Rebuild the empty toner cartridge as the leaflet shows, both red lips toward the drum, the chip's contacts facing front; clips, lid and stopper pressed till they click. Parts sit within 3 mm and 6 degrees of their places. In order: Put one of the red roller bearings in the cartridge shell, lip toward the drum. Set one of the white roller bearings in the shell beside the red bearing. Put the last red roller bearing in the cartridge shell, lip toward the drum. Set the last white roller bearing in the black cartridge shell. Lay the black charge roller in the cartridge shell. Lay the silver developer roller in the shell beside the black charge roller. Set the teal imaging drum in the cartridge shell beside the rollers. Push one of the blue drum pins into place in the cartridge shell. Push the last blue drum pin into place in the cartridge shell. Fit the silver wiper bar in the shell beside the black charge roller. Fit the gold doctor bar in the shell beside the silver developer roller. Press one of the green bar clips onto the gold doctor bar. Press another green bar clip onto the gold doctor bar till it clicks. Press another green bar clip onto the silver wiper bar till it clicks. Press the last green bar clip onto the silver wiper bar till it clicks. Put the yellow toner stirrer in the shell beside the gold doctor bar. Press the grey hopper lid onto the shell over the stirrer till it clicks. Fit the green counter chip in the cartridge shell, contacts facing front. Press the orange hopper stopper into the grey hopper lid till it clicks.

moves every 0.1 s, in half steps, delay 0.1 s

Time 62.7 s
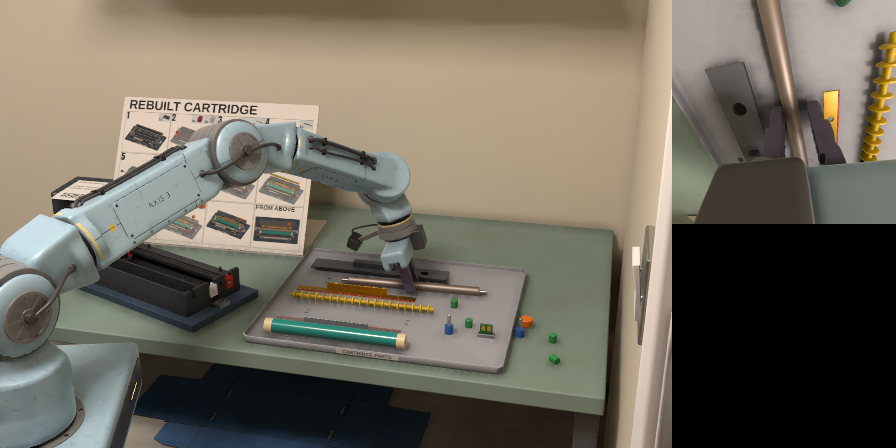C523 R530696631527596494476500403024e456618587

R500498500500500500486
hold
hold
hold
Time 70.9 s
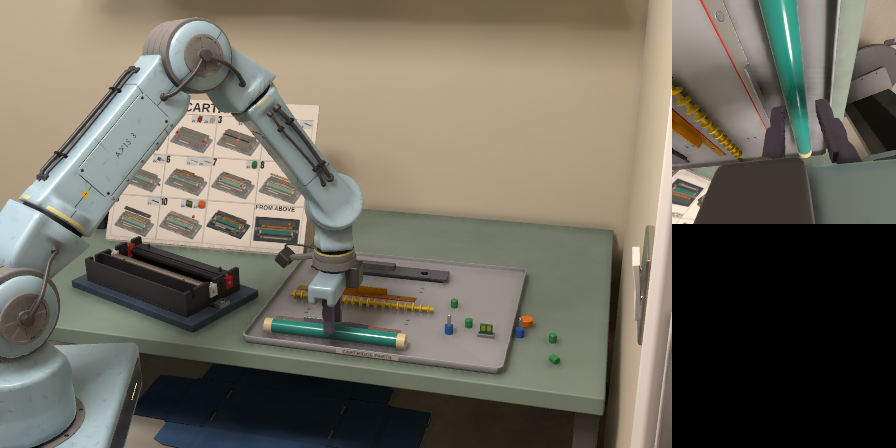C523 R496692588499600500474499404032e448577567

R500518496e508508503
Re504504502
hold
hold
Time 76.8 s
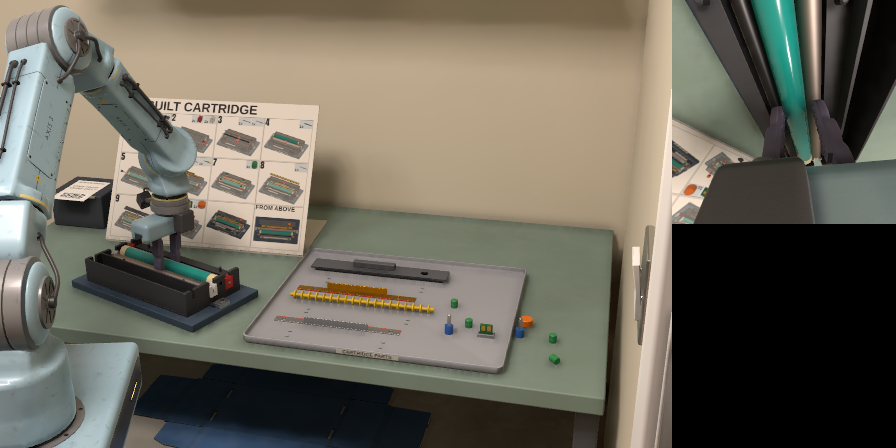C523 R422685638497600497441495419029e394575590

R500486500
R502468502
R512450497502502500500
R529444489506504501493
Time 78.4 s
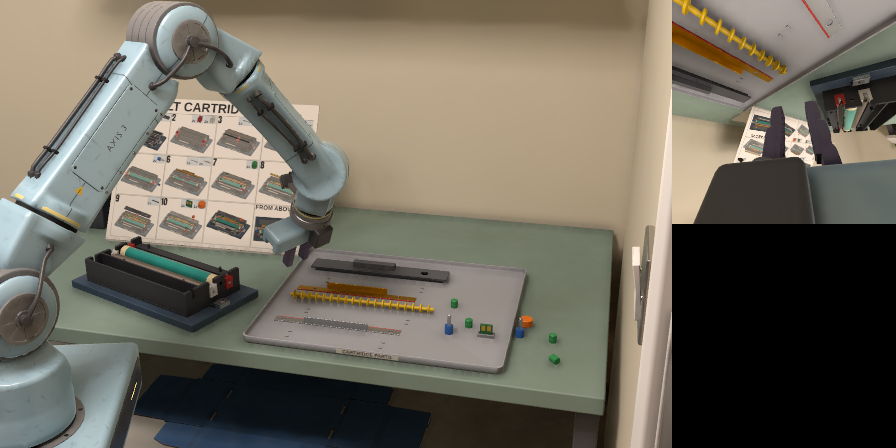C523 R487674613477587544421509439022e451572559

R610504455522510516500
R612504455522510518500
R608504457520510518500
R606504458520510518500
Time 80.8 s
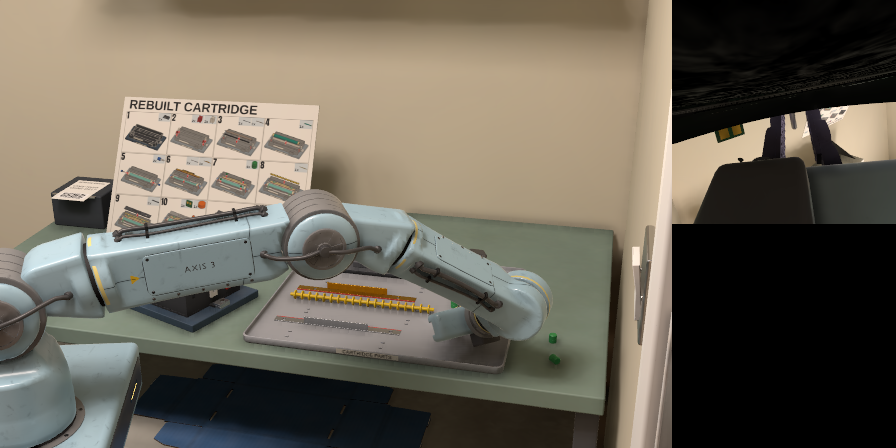C523 R543694590463554576410500457022e491628534

hold
R500500500500502500487
hold
hold
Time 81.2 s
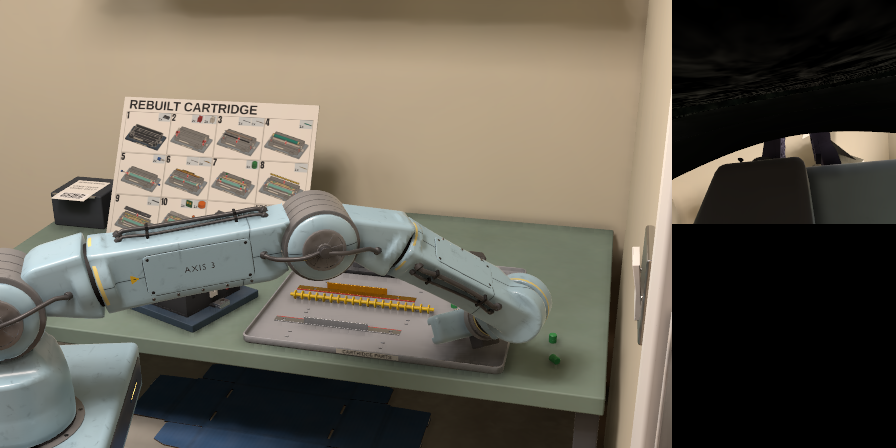C523 R543694590464554576410500457014e491628534

hold
hold
R500500500500500500494
hold
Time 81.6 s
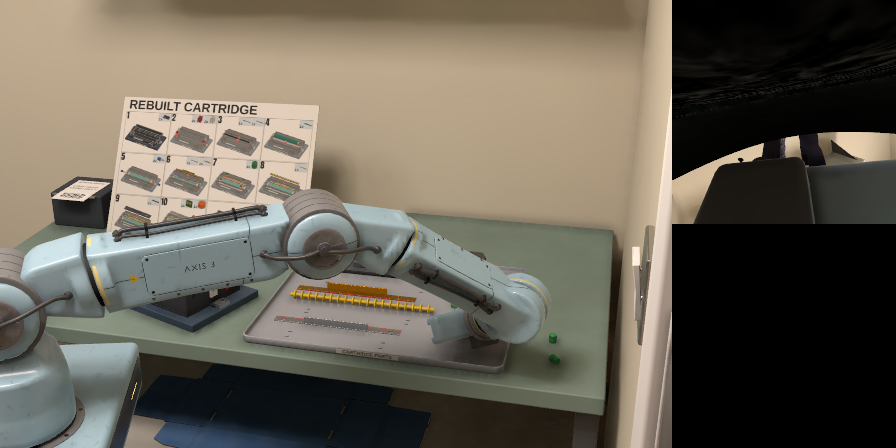C523 R543694590464554576410500457013e491628534

hold
R500478500
R496456500500498498500
R476446506493498491500
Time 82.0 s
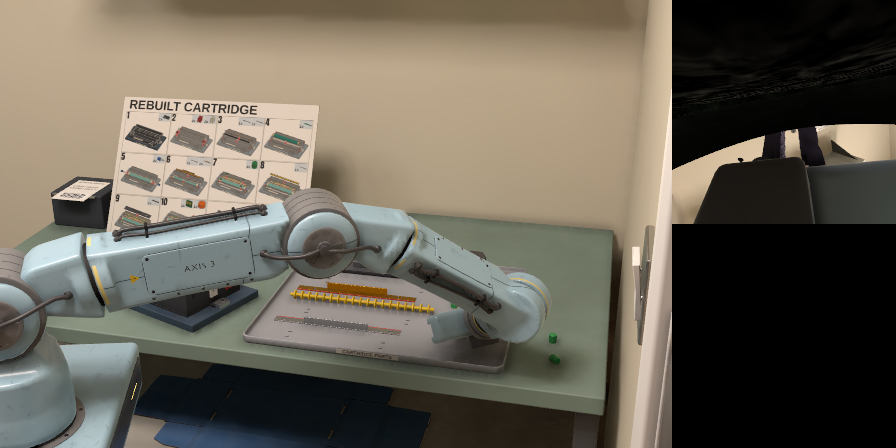C523 R543691590464554576410500457012e490624534

R455450512484498483500
R435458518478496476500
R426476521471494473500e433378553
R416486524469494469500e420386564
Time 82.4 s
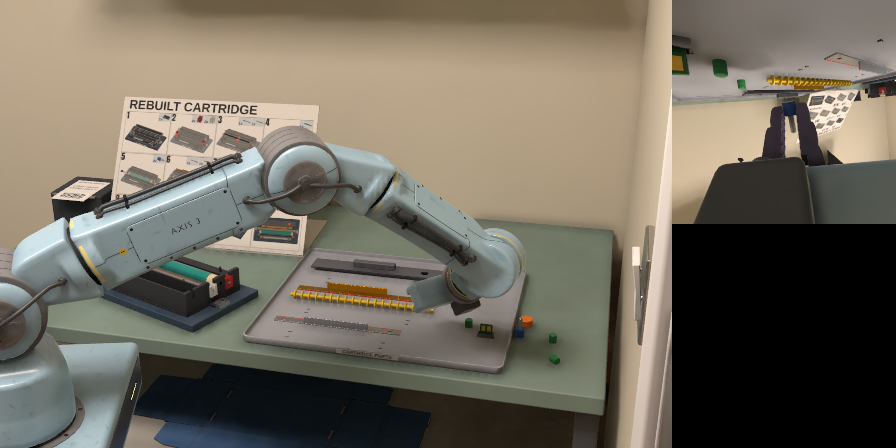C523 R534682592470565569411506455012e483604538

R402490526464492465500
R394494526458492464500
R390494529456490462500e382414572
R390494529456490462500e385430559
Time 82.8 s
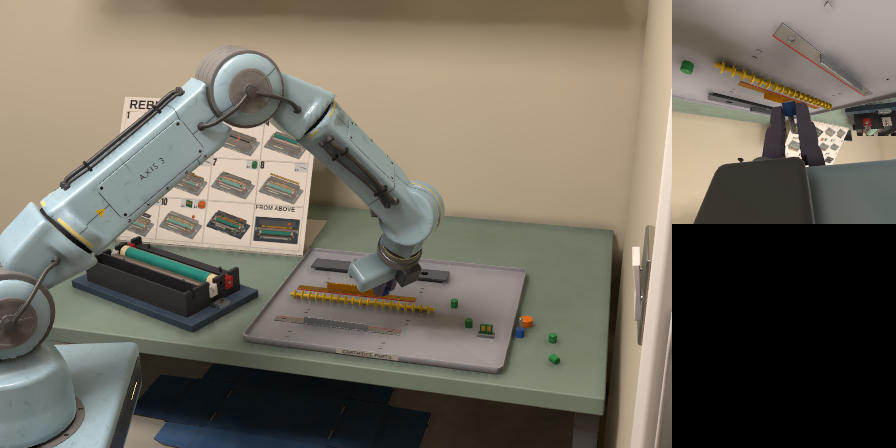C523 R514680598486587548416516447012e463580553

R402494524459490468500e396450550
R412496525463490471500e401468554
R418496524465492475500e399480560
R420494524466492477500e396490562
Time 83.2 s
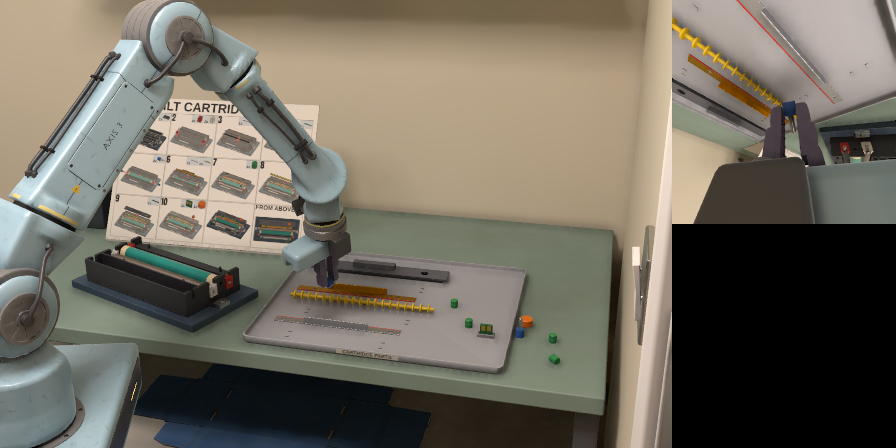C523 R492678603508598519426518435012e440568564

R424494521466492477500e395498560
R422494522464492477500e395506556
R416494522462492478500e393514555
R414496524459492476500e395522552
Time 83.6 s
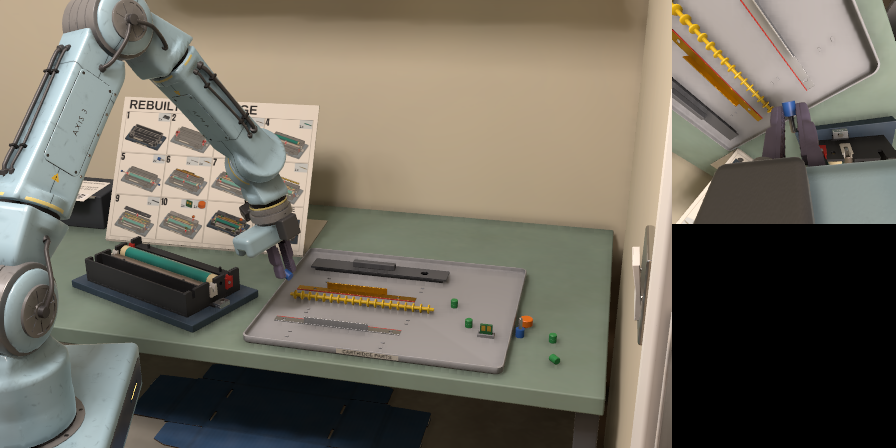C523 R474677608525597495434513426012e417567577

R418502522462492478500e401532552
R426510521466492479500e408542549
R449520515477496486500
R476526506487498495500
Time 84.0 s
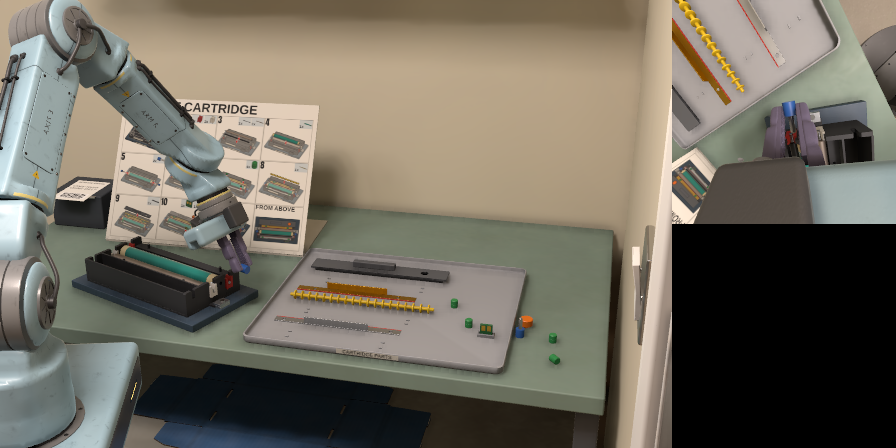C523 R456677613542586471440502420012e395573587

R494518501
hold
R500500500500500500500
hold
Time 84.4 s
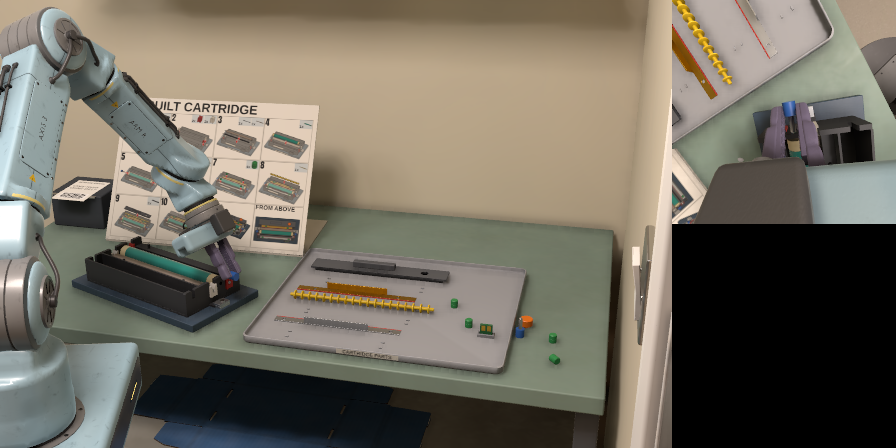C523 R453680613544583467441499419012e392577591

hold
R500504500
R498510502
R498512502
R500510500500502500500
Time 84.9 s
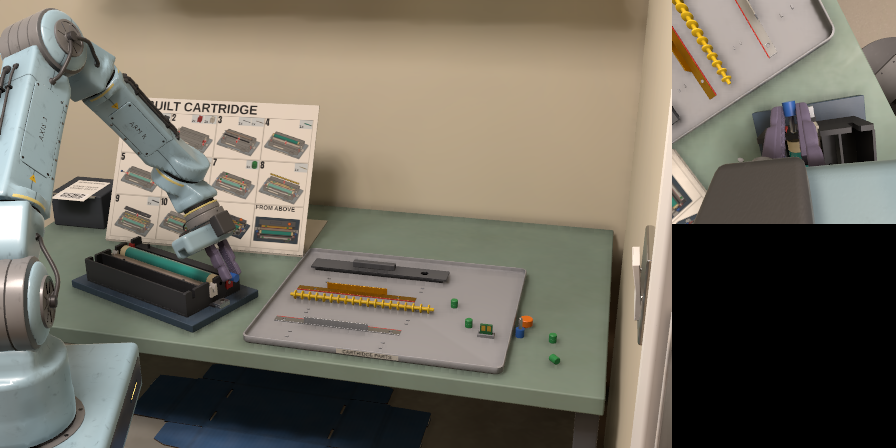C523 R453682614544583467441499419012e392578592

R500512500
R500512500
R500510500
R500510500
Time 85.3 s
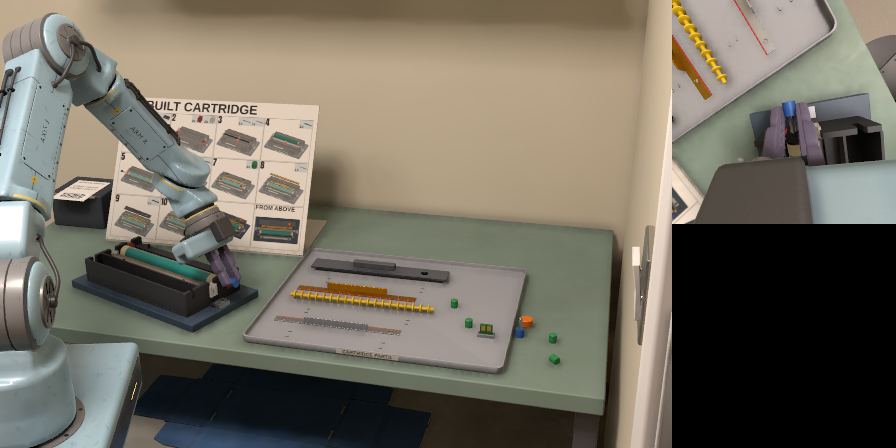C523 R453684614544583466440499420012e392580593

R496508502
R494506505
R494502505
R494502505502500502500
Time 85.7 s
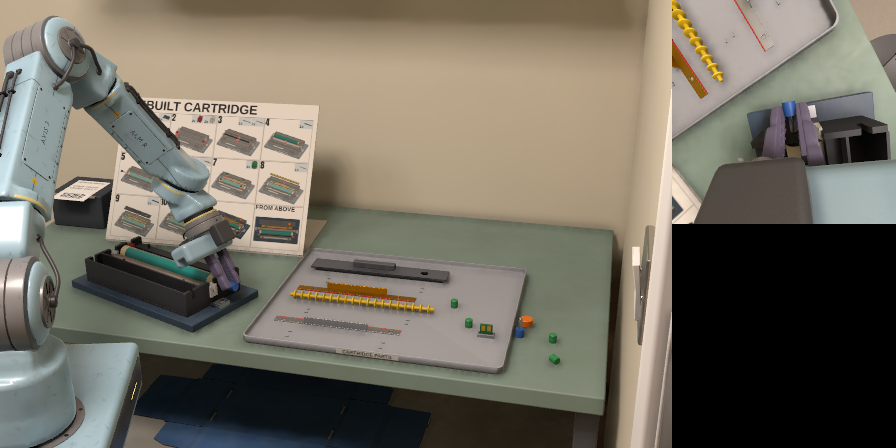C523 R452686614544583466440499420012e391580594

R494502503505500508500
R494502505509500511500
R496502502509500511500
R496502502507500509500
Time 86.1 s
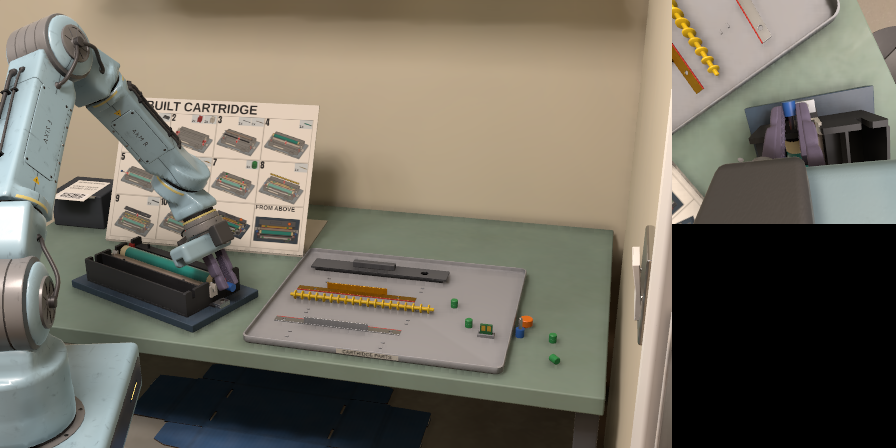C523 R451686615540586469440499420012e394579592

hold
hold
hold
R500500502500500500510
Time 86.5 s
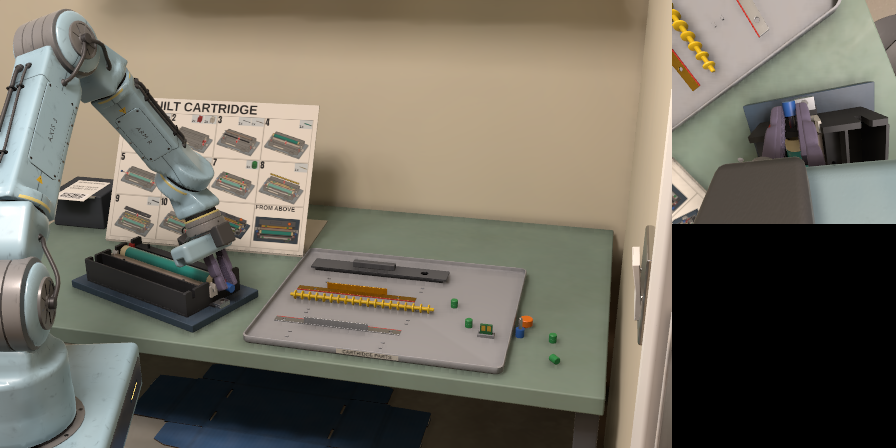C523 R451686615536589472440499420012e396577591

hold
R500500500
hold
hold
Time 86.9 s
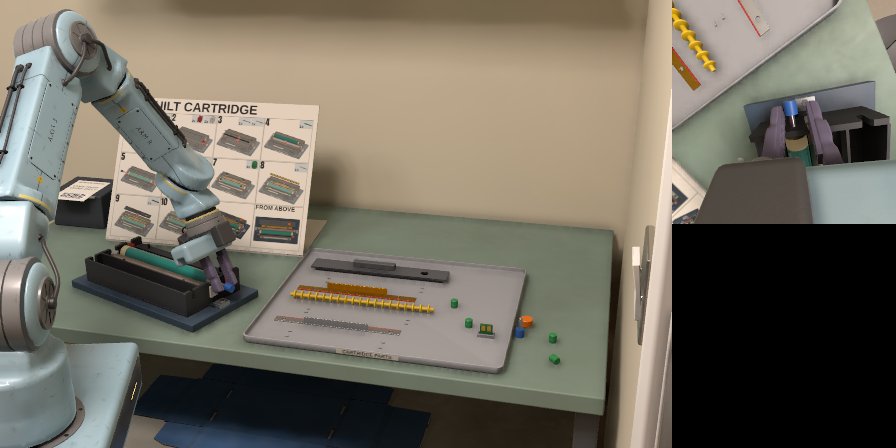C523 R451686615536589472440499420023e396577591

R504500502502500502500
R508502501505500506500
R508504499507500511500
R508504495511500515500
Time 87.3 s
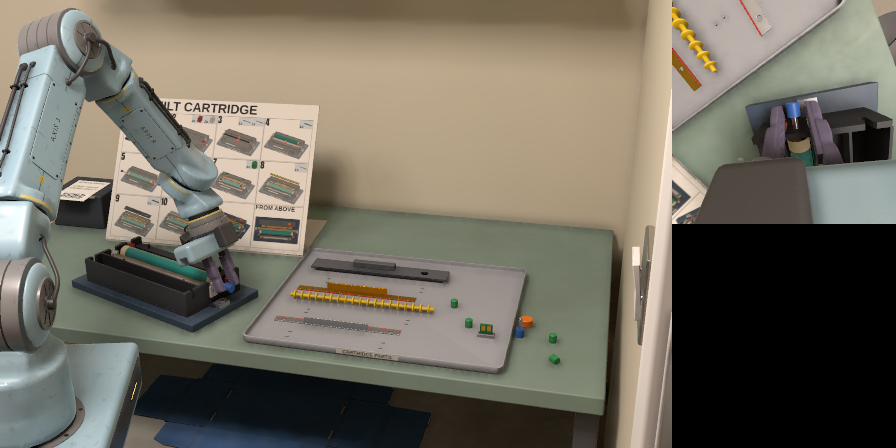C523 R452687616533591474440499420023e398577591

R509506493514500519500
R511508491516500525500
R511508491519500526500
R511504493521498526500
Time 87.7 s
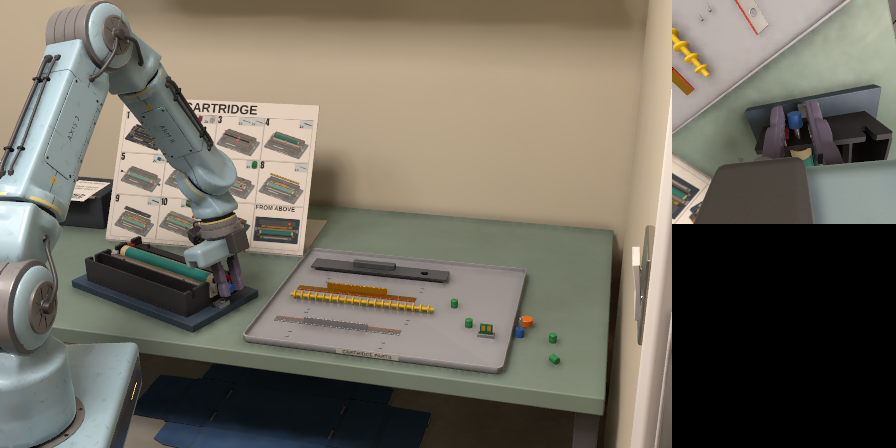C523 R454688614516598487440499420023e415572583

R509504493518498522500
R508504495514500519500
R506502497509500513500
R502500496507500509477
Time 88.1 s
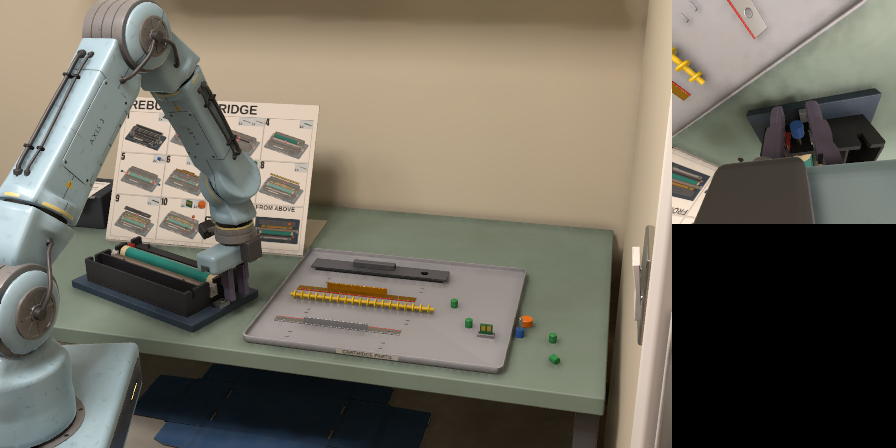C523 R455689613503600497441499420023e426570577

R495500488
R491502485
R491502491
hold
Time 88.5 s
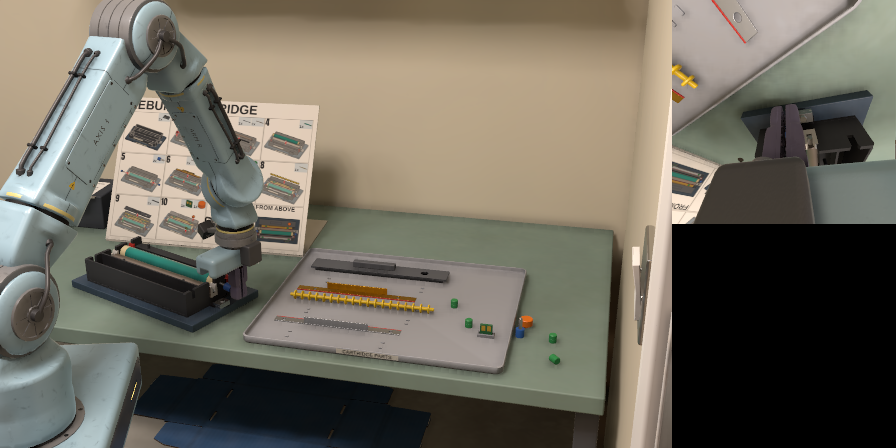C523 R454689611500600499441499420000e429569574

hold
hold
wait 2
R496500502
R492498505502500502500
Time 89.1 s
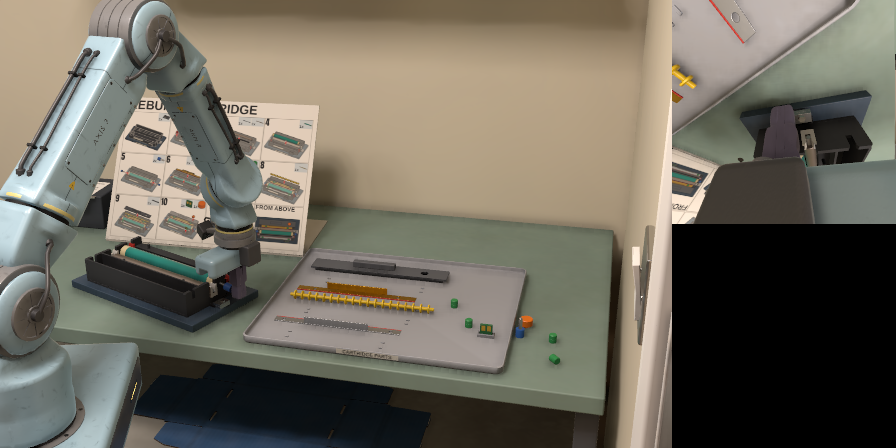C523 R454689611500600499441499420000e429569574

R492496505
R494496503
R492496505
R492498505
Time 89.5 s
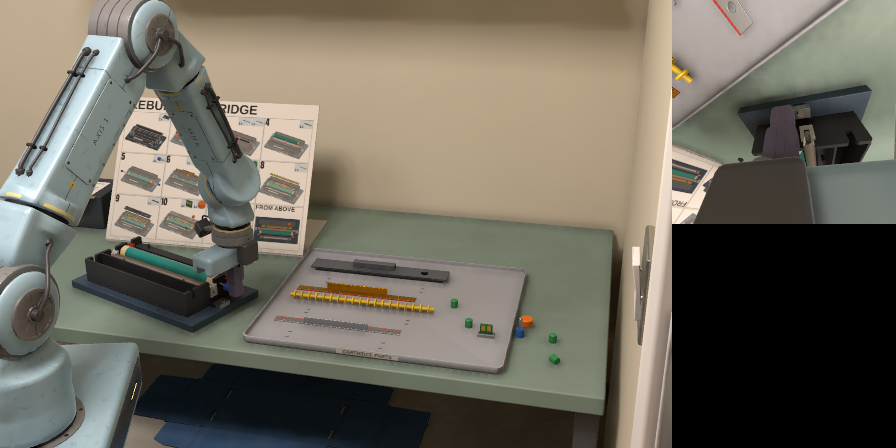C523 R453689611499600500440499420000e429569574

R493498507
R493500507
R493500507
R492500505
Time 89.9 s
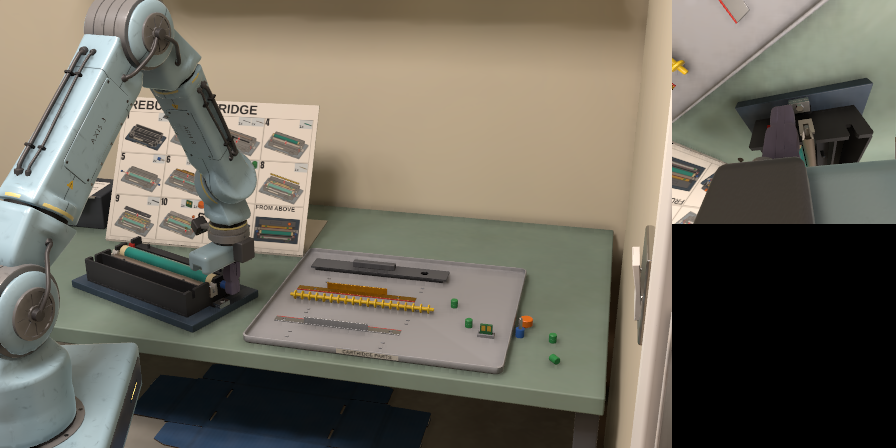C523 R451688613499600500441499420000e427568574

hold
hold
R504490498
R508476495
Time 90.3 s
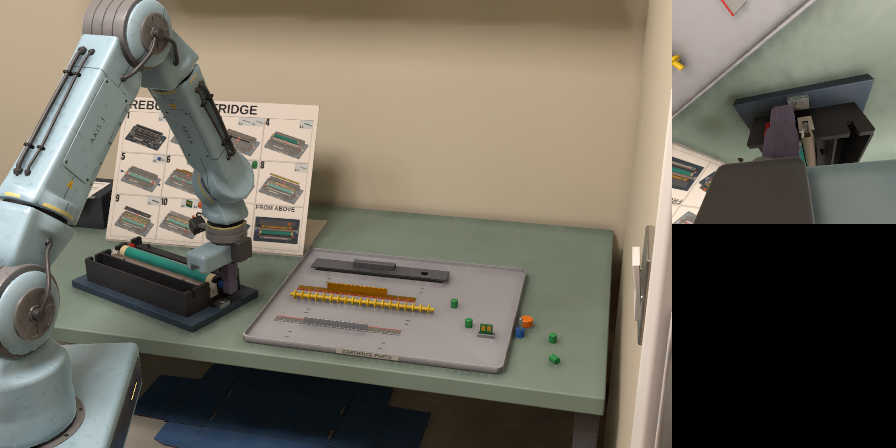C523 R450688613499600500441499420000e426568574

R515454492500498498500
R527442493500496496514
R561452488499492492500
R599468480499488488500
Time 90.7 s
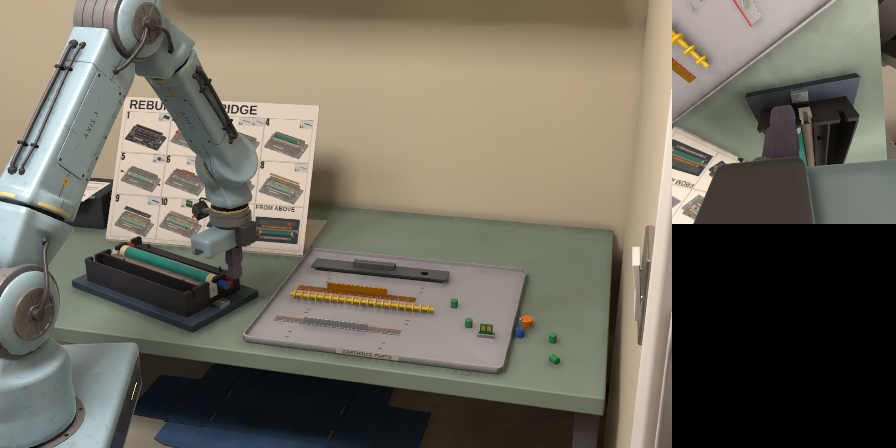C523 R456678612501600500443501418002e426563568

R614484475497486486500
R618492475496484484500
R622498476496484484500
R622500474496484484500
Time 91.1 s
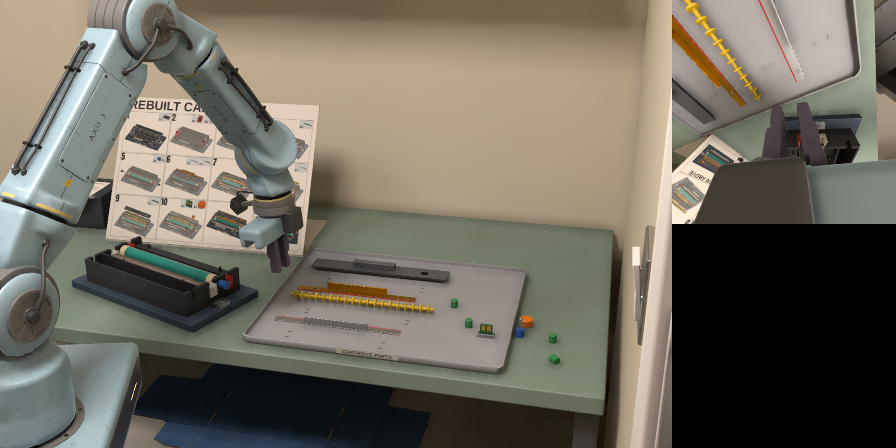C523 R481674607512599499453505412014e435566566

R620500474496484482500
R618500477496484482500
R622500476494484484500
R622500476494486484500
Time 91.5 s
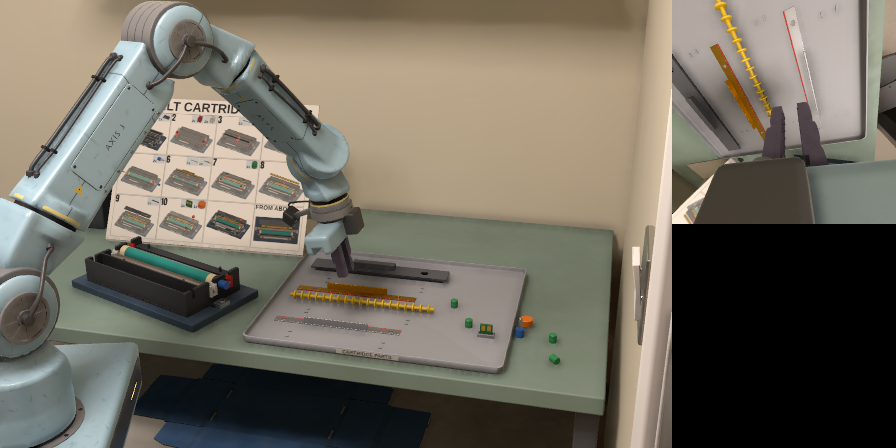C523 R504674602523597498463507407014e443570565

R618498477494486482500
R618498477492484483500
R620500476492484485500e561548482
R622500476492486485500
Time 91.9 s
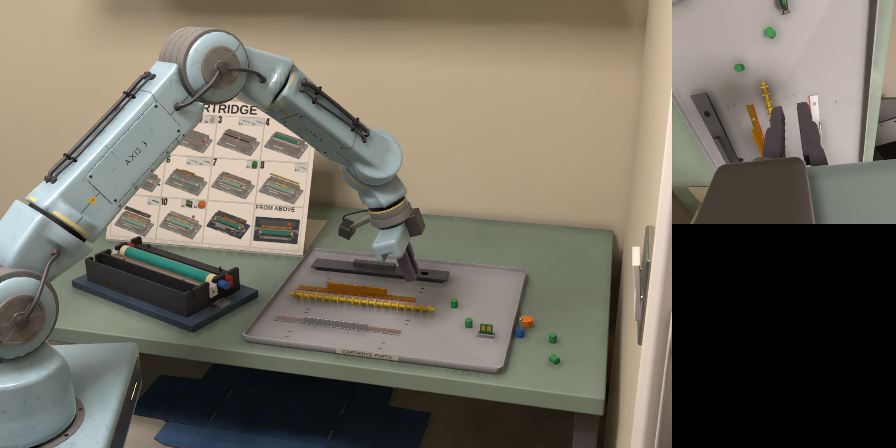C523 R534674596536593496477505403014e459582562

R622500476494486482500
R616504479492486485500
R603512480493488487500
R585518486495490488500
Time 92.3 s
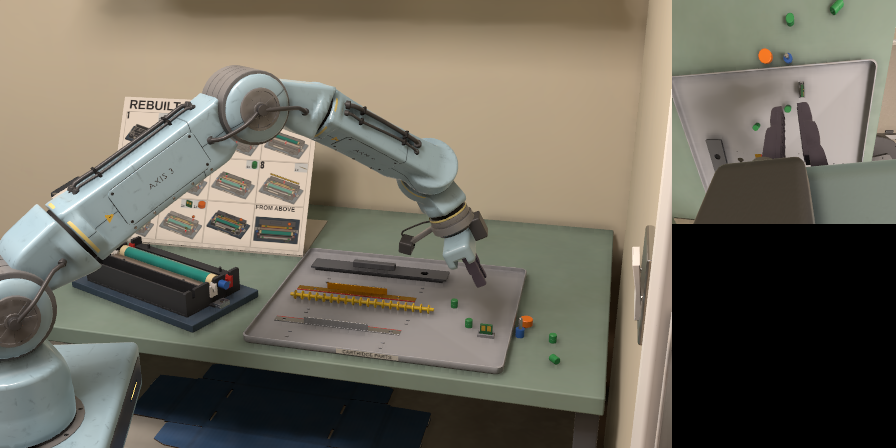C523 R560675590546589495488501401014e471597559

R555524491497492490500
R526528498
R508516501
R502508502
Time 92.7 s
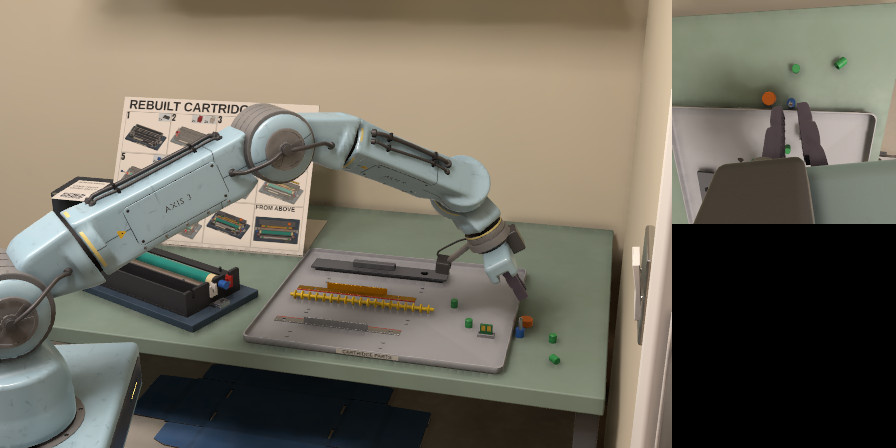C523 R571680588550586496492500400014e476606558

hold
hold
hold
R500520500
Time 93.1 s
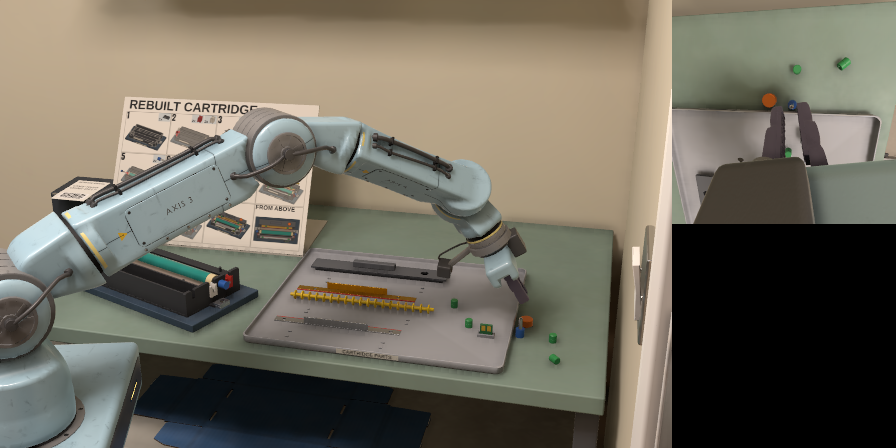C523 R571681588551586496492500400014e476606558

R500540500498500500500
R500548500
R500542498
R500534496
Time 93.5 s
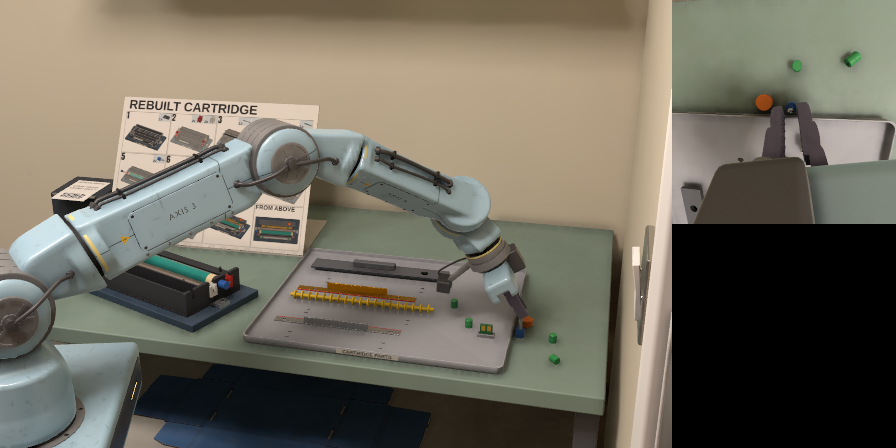C523 R571689588551586495492499400014e477611559

R500526496
R500512496
hold
hold
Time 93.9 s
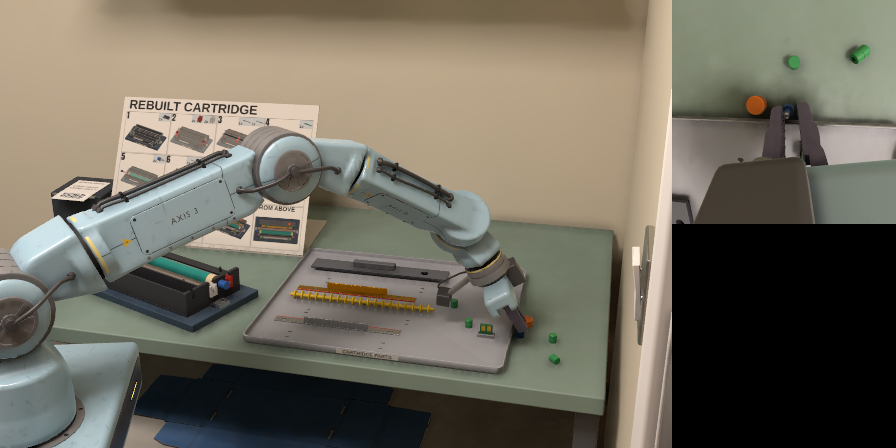C523 R571693587551586495492499400014e478612559

R500500500500500500486
hold
hold
hold
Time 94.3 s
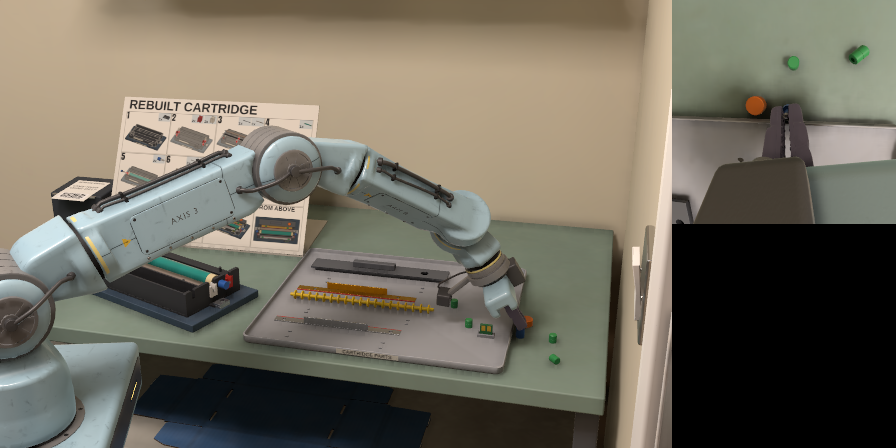C523 R571693587551586495492499400005e478612559

hold
hold
hold
hold
R500480500
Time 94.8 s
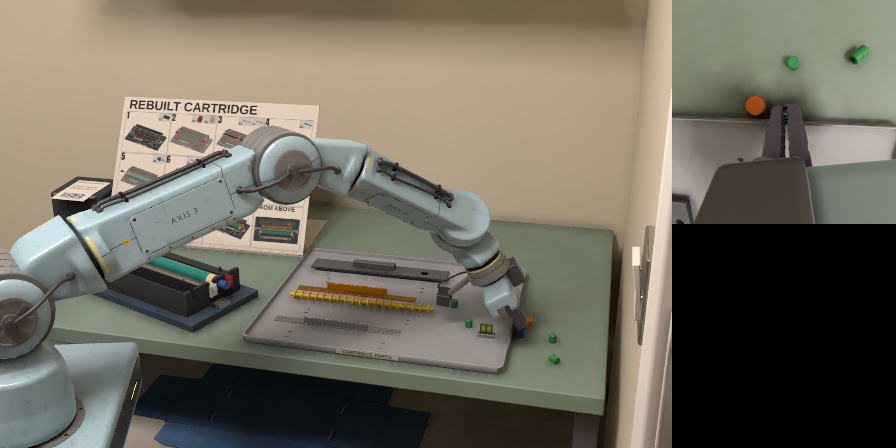C523 R571693587551586495492499400004e478612559

R498460500
R486448499
R468450499
R440462500
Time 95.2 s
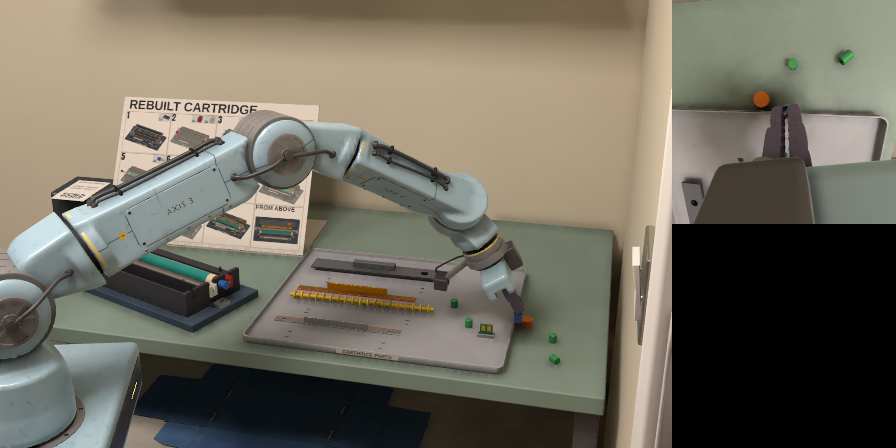C523 R569684587551586495492499400004e476607559

R414480500
R400494500
R389500499
R387502499
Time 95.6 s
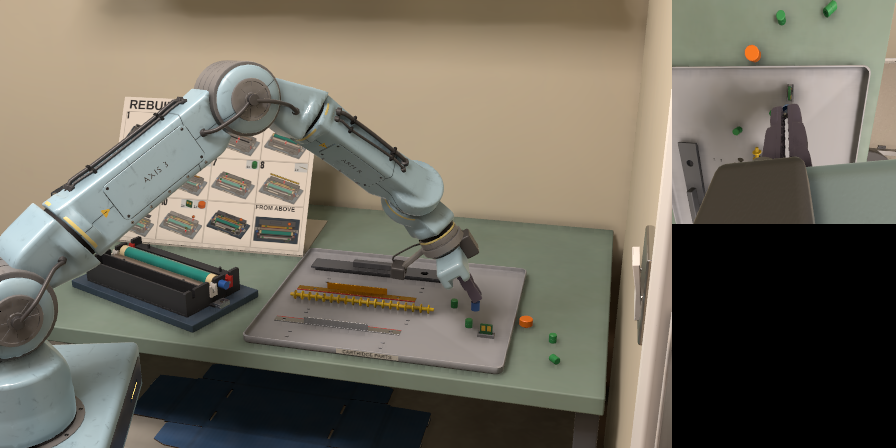C523 R546680587551586495492499400004e460586564

R385506499500500500500
R389506497
R385506497
R385508499
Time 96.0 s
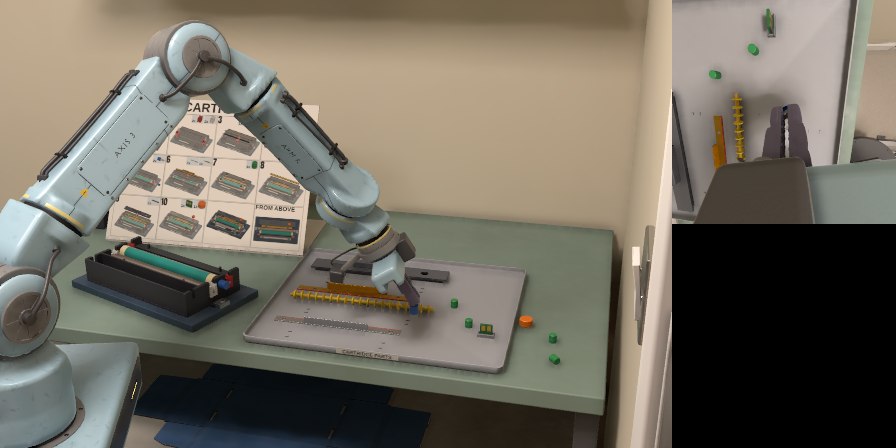C523 R524681587551586496493499400004e447578570

R392512500
R403516499
R422522500
R448528499
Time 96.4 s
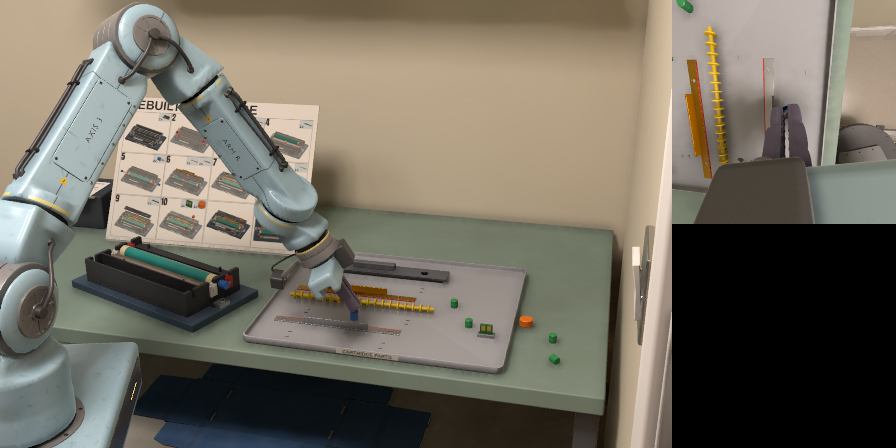C523 R500684586552586495493499400004e425574581

R474528501
R490520499
hold
hold
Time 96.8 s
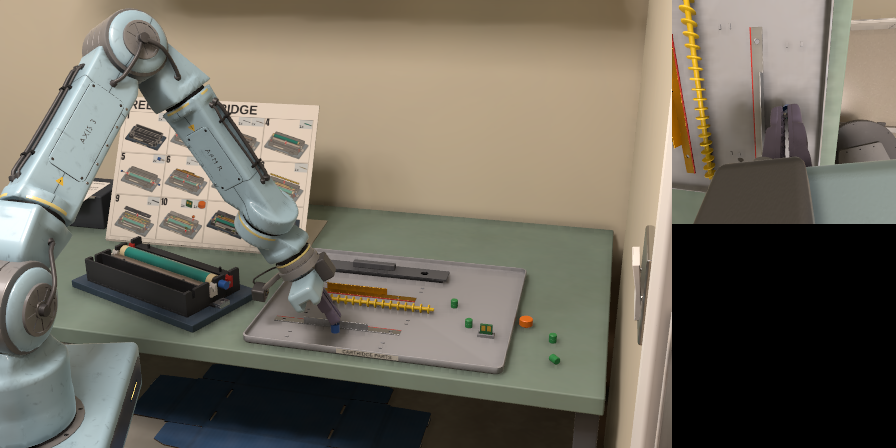C523 R496688586551586495492499400004e423577585

R500500502
R500504502
R500510502
R500512500502500502500
R500510500
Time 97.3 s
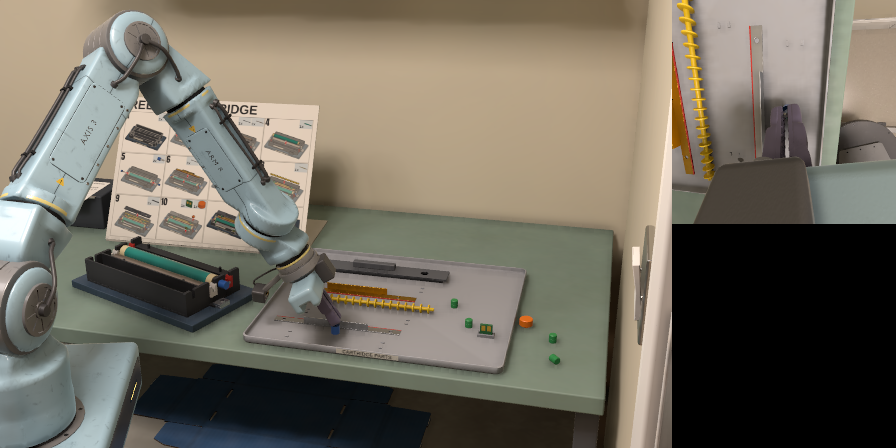C523 R496689587551586495492499400004e424578585

R500508500500500500500
R500508502
R500506500
hold
